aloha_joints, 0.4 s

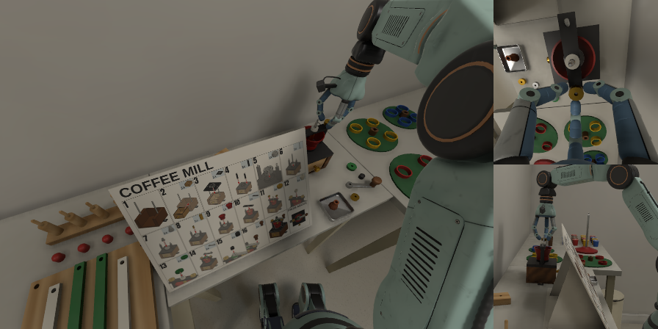R joints 9 21 70 8 83 3, 519 -54 179, -5 12 -99, 97 -24 -8, 28, tips 0 -22 147, 19 11 146, -20 11 147. Torso joints 195. Camera 52 209 557, 61 0 -79, -1 -100 0
[0.162, 0.370, 1.218, 0.140, 1.442, 0.059, 0.20, 0.000, -0.022, 0.147, 0.019, 0.011, 0.146, -0.020, 0.011, 0.147, 0.195]

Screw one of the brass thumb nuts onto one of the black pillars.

[0.163, 0.371, 1.217, 0.141, 1.443, -0.865, 0.21, 0.000, -0.023, 0.147, 0.019, 0.011, 0.146, -0.019, 0.010, 0.147, 0.195]
